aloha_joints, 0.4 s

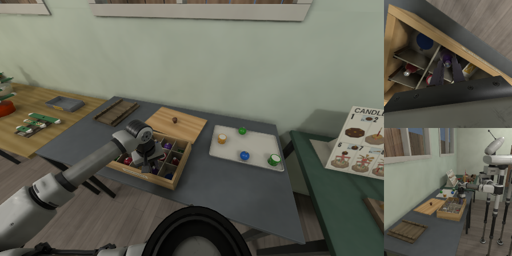R joints -102 92 88 134 87 90 117, 524 198 61, -1 0 -100, -52 86 1, 19. Torso joints 627. Base. Camera 252 6 582, 71 5 -70, 8 -100 0
[-1.772, 1.614, 1.535, 2.333, 1.512, 1.578, 2.038, 0.18, 0.627, 0.000, 0.000, 0.000]

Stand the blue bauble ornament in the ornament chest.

[-1.771, 1.630, 1.501, 2.329, 1.478, 1.592, 2.040, 0.18, 0.627, 0.000, 0.000, 0.000]
